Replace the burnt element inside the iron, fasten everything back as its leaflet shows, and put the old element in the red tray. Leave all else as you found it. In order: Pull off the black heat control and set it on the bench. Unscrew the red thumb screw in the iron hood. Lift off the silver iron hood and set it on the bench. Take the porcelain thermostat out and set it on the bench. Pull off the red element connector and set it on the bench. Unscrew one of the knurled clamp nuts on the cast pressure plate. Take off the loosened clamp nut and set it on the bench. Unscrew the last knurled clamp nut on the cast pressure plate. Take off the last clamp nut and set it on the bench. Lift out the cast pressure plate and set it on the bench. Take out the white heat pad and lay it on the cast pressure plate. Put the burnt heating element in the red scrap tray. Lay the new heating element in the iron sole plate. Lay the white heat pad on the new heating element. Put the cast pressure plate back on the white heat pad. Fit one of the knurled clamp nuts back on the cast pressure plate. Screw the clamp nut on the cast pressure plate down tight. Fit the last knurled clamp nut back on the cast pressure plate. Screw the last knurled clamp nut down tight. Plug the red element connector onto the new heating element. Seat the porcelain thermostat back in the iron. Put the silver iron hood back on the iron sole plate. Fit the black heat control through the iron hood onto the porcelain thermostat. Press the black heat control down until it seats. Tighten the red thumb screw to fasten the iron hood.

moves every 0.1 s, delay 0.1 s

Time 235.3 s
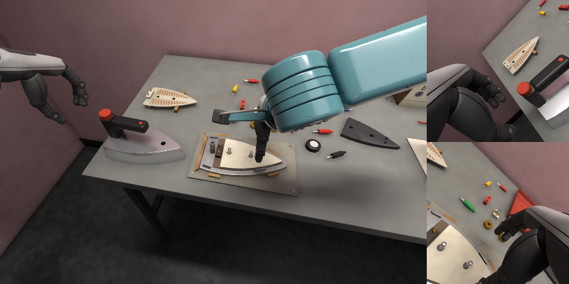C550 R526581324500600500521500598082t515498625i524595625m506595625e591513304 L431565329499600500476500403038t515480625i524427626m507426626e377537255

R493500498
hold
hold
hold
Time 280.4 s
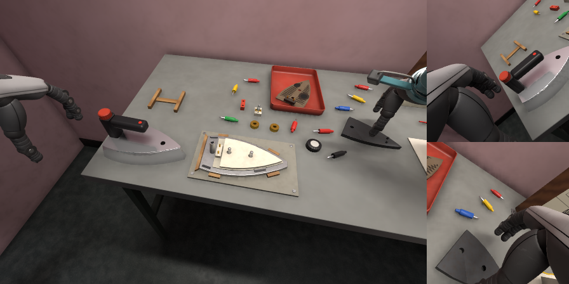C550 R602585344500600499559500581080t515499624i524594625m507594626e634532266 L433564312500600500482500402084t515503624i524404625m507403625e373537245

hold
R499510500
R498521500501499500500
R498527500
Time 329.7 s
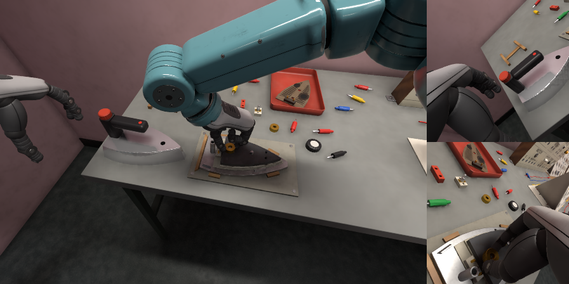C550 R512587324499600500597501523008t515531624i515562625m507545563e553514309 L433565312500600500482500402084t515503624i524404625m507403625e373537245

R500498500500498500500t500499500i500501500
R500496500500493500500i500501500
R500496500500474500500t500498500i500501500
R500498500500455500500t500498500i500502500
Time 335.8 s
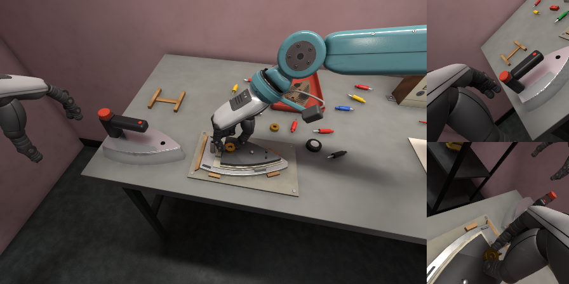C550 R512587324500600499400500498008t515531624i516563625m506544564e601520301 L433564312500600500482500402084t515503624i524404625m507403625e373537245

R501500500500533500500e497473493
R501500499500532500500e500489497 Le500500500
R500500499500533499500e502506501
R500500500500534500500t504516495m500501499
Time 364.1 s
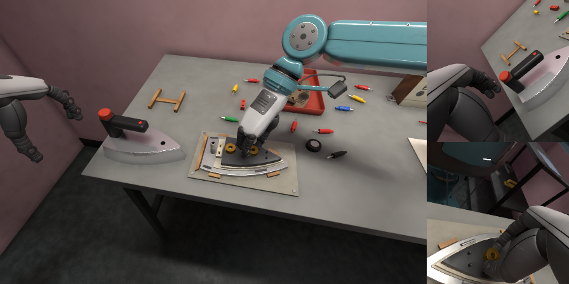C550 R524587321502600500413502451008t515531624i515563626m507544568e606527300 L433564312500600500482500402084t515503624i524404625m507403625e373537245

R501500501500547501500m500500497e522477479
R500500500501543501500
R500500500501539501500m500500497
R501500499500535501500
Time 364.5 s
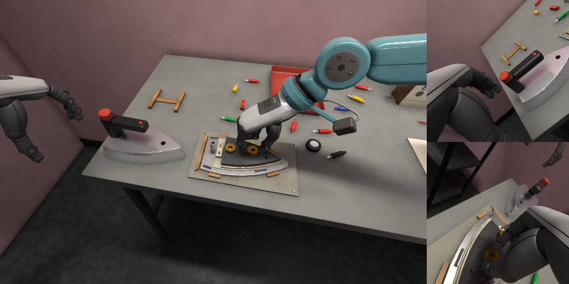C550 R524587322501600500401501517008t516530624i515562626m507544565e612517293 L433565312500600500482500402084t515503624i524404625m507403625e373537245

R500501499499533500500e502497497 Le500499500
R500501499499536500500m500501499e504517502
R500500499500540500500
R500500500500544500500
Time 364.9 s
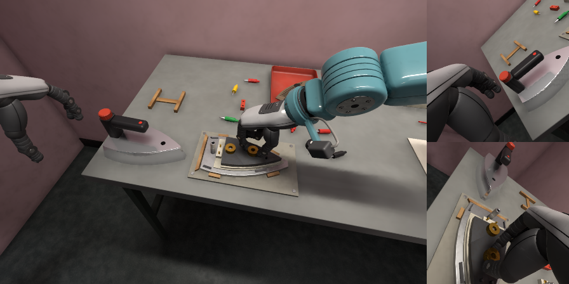C550 R524587321500600499422501563008t515531624i515562626m507545563e612519293 L433564312500600500482500402084t515503624i524404625m507403625e373537245

R500500500500550500500
R500500500500555500500
R500501500501556500500
R500500500500557499500e444497526
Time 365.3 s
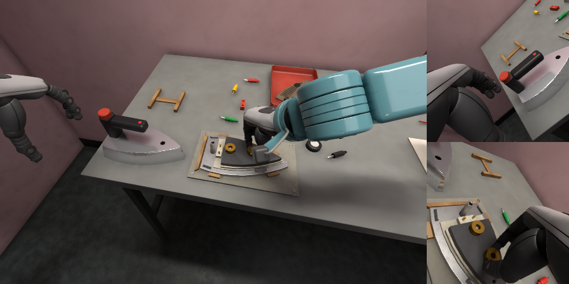C550 R525586321499600499484501599008t515530624i515562626m507545563e598519303 L433564312500600500482500402084t515503624i524404625m507403625e373537245

R499500500500557499500
R499501499500557499500e443487514
R499501499500557499500e446475506
R499500499499554498500e451474500
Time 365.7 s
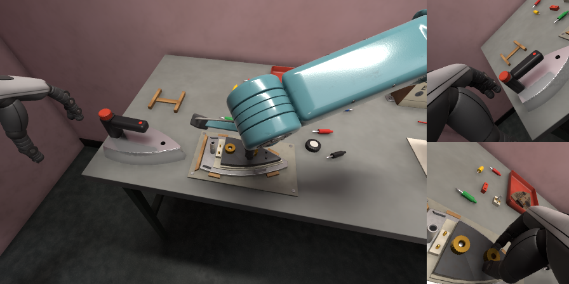C550 R524587322498600500562501579008t514530624i515562626m507545563e575514309 L433565312500600500482500402084t515503624i524404625m507403625e373537245

R499500499499546499500e462480497
R499500499500539500500e474490498
R499500499499534500500e474482493 Le500500500
R499500500499522500500e479479491
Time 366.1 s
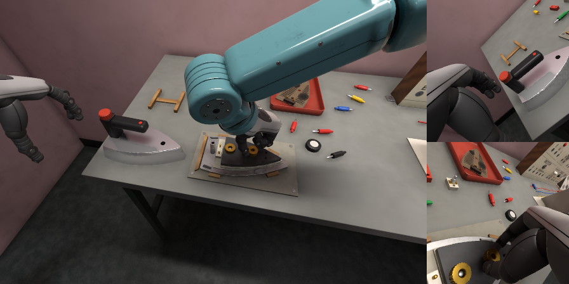C550 R525587321499600501597501526008t514530624i515562626m507545563e563507307 L433565312500600500482500402084t515503624i524404625m507403625e373537245

hold
R499500500499502500500t505516495i503484494
hold
hold
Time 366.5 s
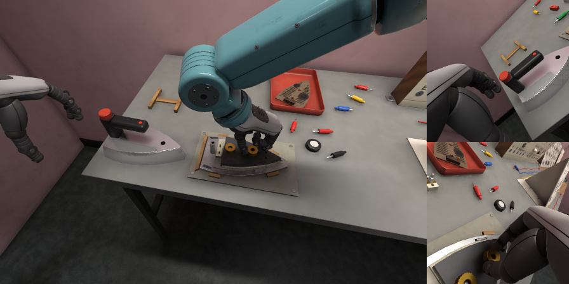C550 R525587322499600501599501512008t514530624i515562626m507545563e560504306 L433565312500600500482500402084t515503624i524404625m507403625e373537245

Rt502509498i501491498
R499500500500499500500t500501500i500499500
R499498500500497500500t499499500i499500500
R499497500499493500500t500498500i500501500
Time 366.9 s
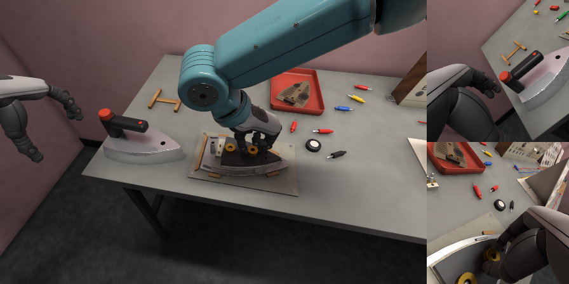C550 R525587322499600501599500513010t514529625i515563626m507545563e560504306 L433565312500600500482500402084t515503624i524404625m507403625e373537245

R500497499499475500500t500498500i500501500
R500499499499455500500t500497500i500502500e520496498
R500499499500445500500t501496500i500505499m500500502
R500500500500444500500t501498500i500504499m500500504
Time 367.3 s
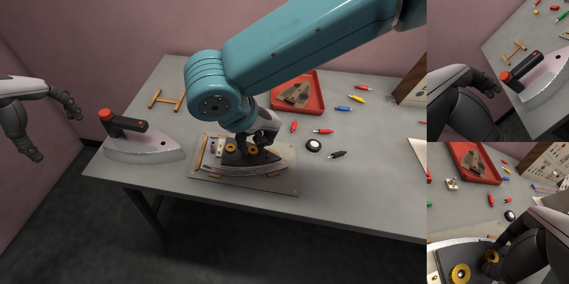C550 R525586322499600500583501556014t514527625i515566626m507545563e567502305 L433565312500600500482500402084t515503624i524404625m507403625e373537245

R500500500500444500500m500499504
R500500500500444500500t501500500m499498508
R500500500500444500500m499499507e554502486
R500500500500444501500i500499500m500499504
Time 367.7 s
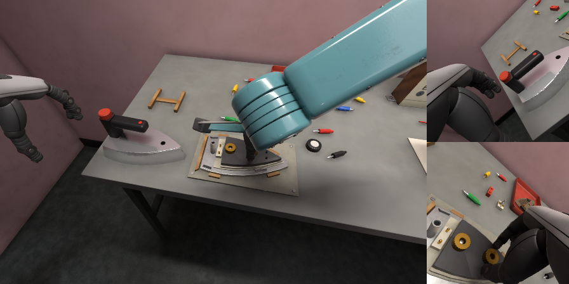C550 R524586321500600499515501599016t515525624i515569625m506543570e587501301 L433564312500600500482500402084t515503624i524404625m507403625e373537245

R500500499499444501500m500500502e559519480
R501500500500446500500m500501502
R501500502500454500500m500501502
R500500502500463501500e515495487
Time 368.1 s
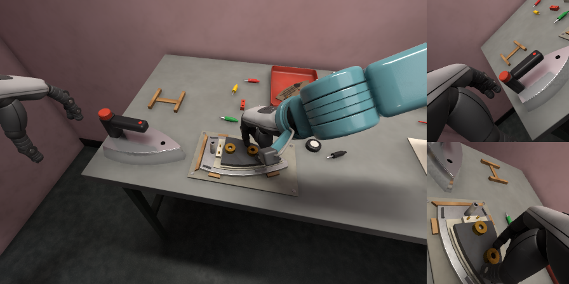C550 R524586321501600500440501580016t515525624i515569625m506543573e606507293 L433565312500600500482500402084t515503624i524404625m507403625e373537245

R500500501499468501500
R501500501500470500500e500493496
R500499502500472500500e506510501
R500500502500473501500e514529504
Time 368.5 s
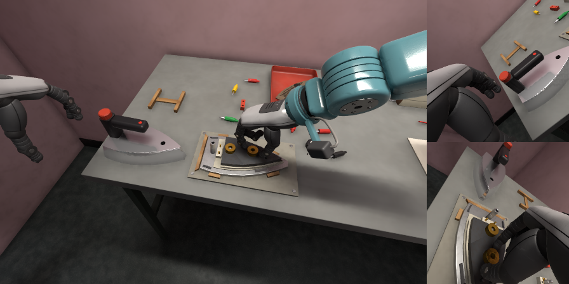C550 R525586321501600499410501544016t515525624i515568625m506544574e607506292 L433565312500600500482500402084t515503624i524404625m507403625e373537245

R500500501500473501500e513538507
R500501500500470500500e508541509
R500500499500461499500e499544514
R501500499500452500500
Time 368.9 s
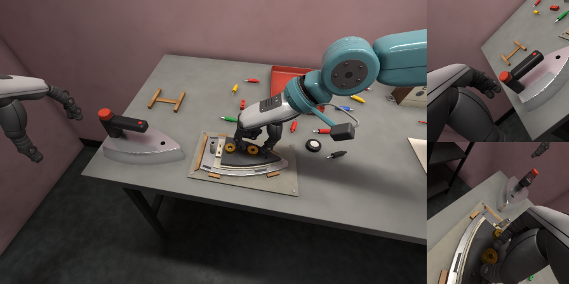C550 R524586322501600499400501504016t515525624i515568625m506544574e611522296 L433565312500600500482500402084t515503624i524404625m507403625e373537245

R501501500500447501500
R499500500500444500500
R499500500500443500500
R499500500500443500500e453504523
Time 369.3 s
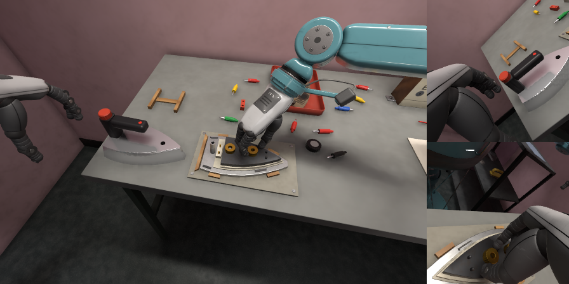C550 R525586321500600500426500433016t515525624i515568625m506544574e597531305 L433565312500600500482500402084t515503624i524404625m507403625e373537245

R499501500501443499500e450497520
R499500500501447499500e454494515
R500500501501466499500
hold
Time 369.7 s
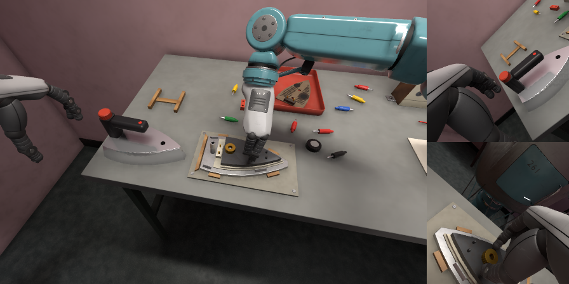C550 R524586321499600499494499400016t515525624i515568625m506544574e581530311 L433565312500600500482500402084t515503624i524404625m507403625e373537245

hold
R500500500
hold
R500501500t500506500i500496500
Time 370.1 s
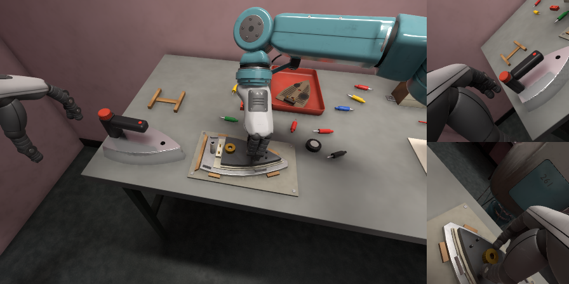C550 R525586321500600500498500400016t515525624i515568625m506544574e580530311 L433564312500600500482500402084t515503624i524404625m507403625e373537245

R500503500
R499503500i500496500
Rt500500499i500496500
R500501500500501500500t500503499i500498499
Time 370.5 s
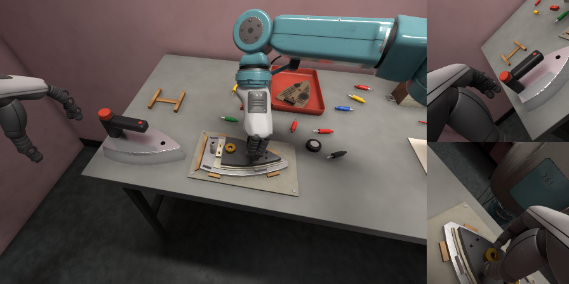C550 R524587321500600500498500400011t515529625i515565625m506544574e580531311 L433565312500600500482500402084t515503624i524404625m507403625e373537245

R500501500500503500500t501509498i501492498m500500498
R500500500500515500500t501516496i502487496m500500497e511498497
R500500500500535500500t501516496i502486496
R501500500500551500500t502516495m500500497e541497486
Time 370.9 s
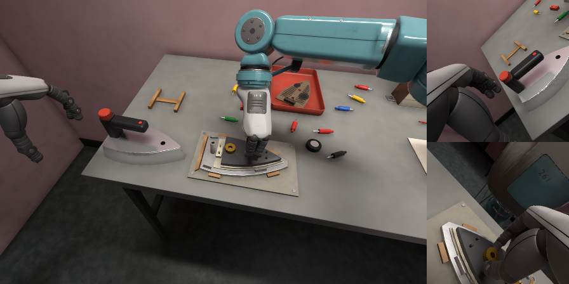C550 R524587321501600500482501402009t514530624i515564625m506544572e586530309 L433565312500600500482500402084t515503624i524404625m507403625e373537245

R501500500500556500500m500500497
R501500500500557500500i502486496m500500497
R501500500500557500500m500500497e544491474
R500500500500554501500
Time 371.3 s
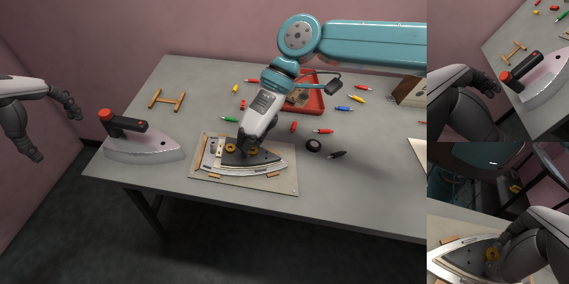C550 R524587322502600500417502445008t513531624i515564625m507544569e604528301 L433565312500600500482500402084t515503624i524404625m507403625e373537245

R500500499500549501500t504515496m500500497e525478478
R500500499500545501500
R500500499500540501500m500500497e508471486
R500500499500535501500e502477491
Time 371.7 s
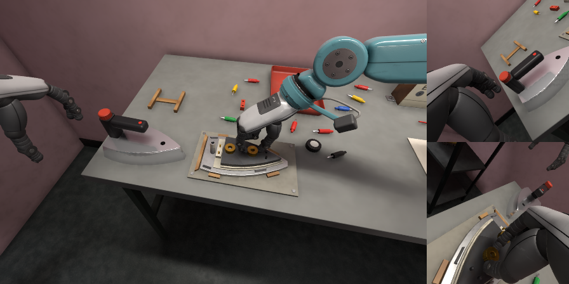C550 R524587322501600499401501512008t514531624i515563625m507544565e612518294 L433565312500600500482500402084t515503624i524404625m507403625e373537245

R500500498500533500500e503493496
R499500498500535499500m500501498e504510500 Le500503501
R499500499500538500500e499520506
R499500499501541500500
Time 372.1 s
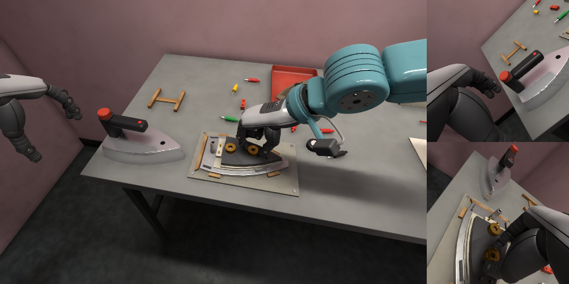C550 R525586321501600499419502558008t513531624i515563625m507545563e613519293 L433564312500600500482500402084t515503624i524404625m507403625e373537245

R499500500501547500500
R499500500500553500500
R499500500501556500500t506515495e452495529
R499500500501557499500
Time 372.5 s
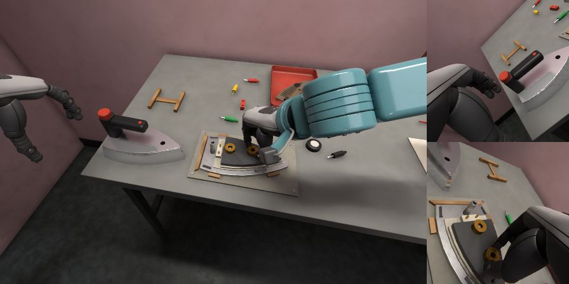C550 R525587321499600498476502597008t513531624i515563625m507545562e600520302 L433564312500600500482500402084t515503624i524404625m507403625e373538245

R498500500501557499500e443498525
R498500500500557499500e444493518
R498500500500557499500e443476508
R498500501500556499500e448470501
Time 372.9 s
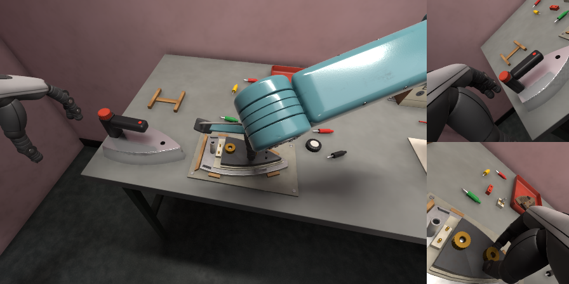C550 R525587321498600499555502583009t514531624i515563625m507545562e577515309 L433564312500600500482500402084t515503624i524404625m507403625e373537245

R499499501501548499500e458475497
R499499501500538499500e471485497
R499499501500532499500
R499500501500528499500e477483493 Le500500500
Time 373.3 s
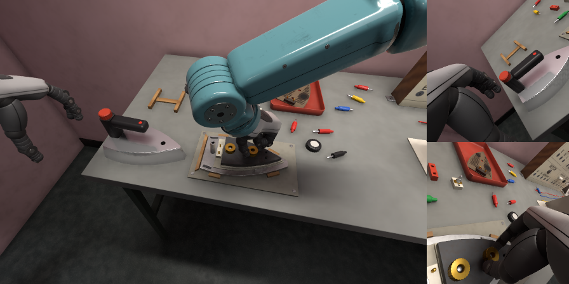C550 R525587321499600500592501538009t515531624i515563625m507545562e566509308 L433565312500600500482500402084t515503624i524404625m507403625e373538246

R499499502500518500500e480477490
hold
hold
hold
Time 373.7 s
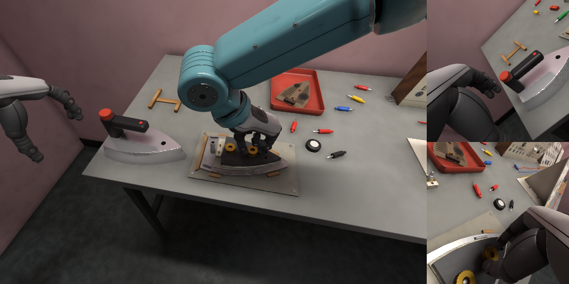C550 R524587321499600500599501512009t515531624i515563625m507545562e560504306 L433565312500600500482500402084t515503624i524404625m507403625e373538246

hold
R500500500500500500500
hold
hold
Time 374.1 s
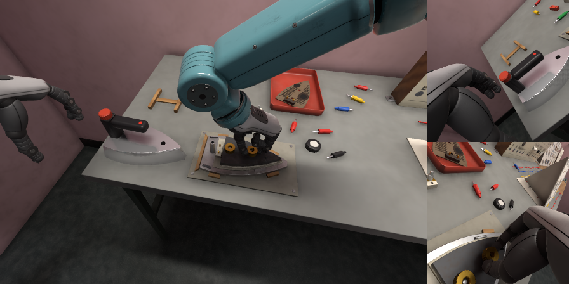C550 R524587321499600500599501512009t516531624i515563625m507545562e560504306 L433565312500600500482500402084t515503624i524404625m507403625e373538245

hold
Rt501509498i501492498
R500499502501499500500t500502500i500499500
R500497502501497500500t500499500i500501500
R500496501500492500500t501499500i500501500
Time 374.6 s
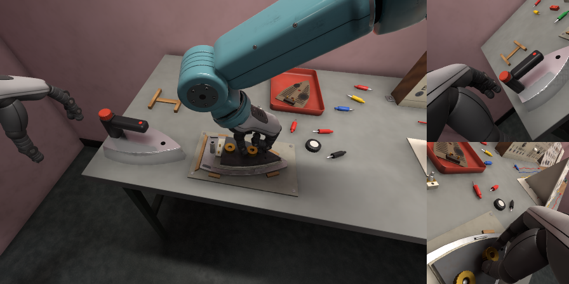C550 R524587321499600501599501514011t515529625i515565626m507545562e560504305 L433565312500600500482500402084t515503624i524404625m507403625e373538245

R500497501500475500500t501499500i500502500
R500499500500456500500t501498500i500502500e520498499
R500500499500446500500
R500500500500444500500m500499502
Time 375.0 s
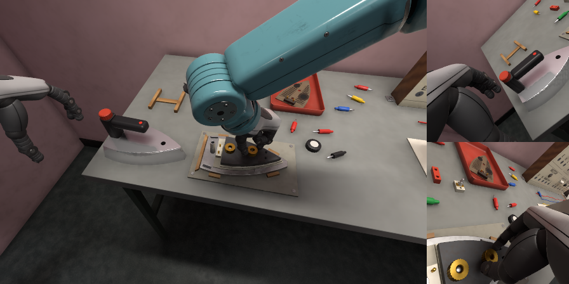C550 R524586322499600500577501564014t516527624i515567626m507545562e567502305 L433565312500600500482500402084t515503624i524404625m507403625e373538245

R500500500500444500500t499499500i500501500m500499506
R500500500500444500500t499499500m500500507e547497489
R501500500500444500500m500499508
R500499499500444500500
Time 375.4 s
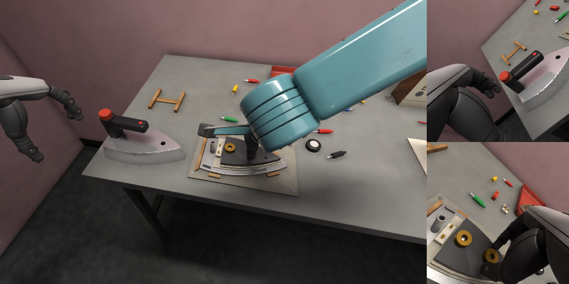C550 R524586322500600499506501600015t515526624i515568626m507544569e586501301 L433565312500600500482500402084t515503624i524404625m507403625e373538245

R500500499500444501500m499499504e560518480
R501500501499445501500
R501500502500454500500m500501502
R500499501500464501500
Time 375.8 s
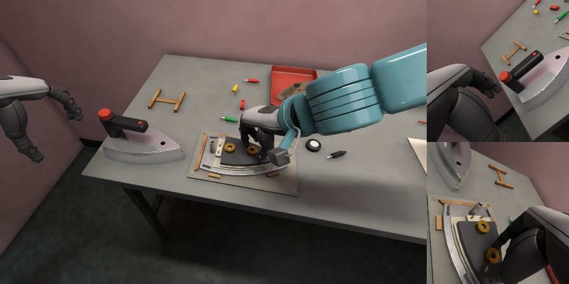C550 R524586321501600499435501576015t515526624i515568626m506543573e605506293 L433565312500600500482500402084t515503624i524404625m507403625e373538245

R500500500499468501500
R501500502500470501500
R500500503501472500500e503506501
R500500502500474500500e510525505
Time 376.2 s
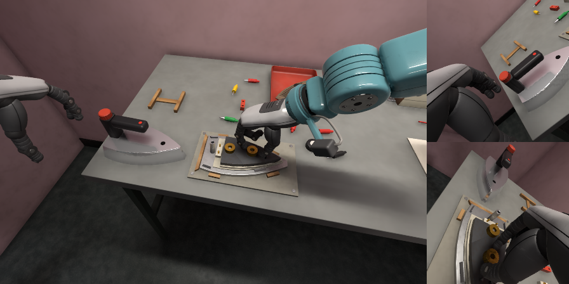C550 R524586322500600500409501541015t515526624i515568626m507544574e607505292 L433565312500600500482500402084t515503624i524404625m507403625e373538245

R500500500500474500500e513537507
R500500499500471500500e510541508
R500501499500462500500e502548513
R501501500500453500500
